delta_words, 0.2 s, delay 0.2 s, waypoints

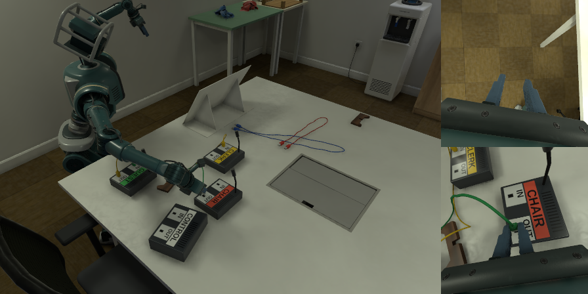R -74 893 927, 39 79 48, 76 1 -65, 14. L -475 637 2062, 35 91 23, 56 0 -83, 35. Base. Camera 983, 0 60 80, 100 0 0

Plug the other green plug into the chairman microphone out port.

R down 15 near 1 tipnear 1 close 6 L right 0 B500500500
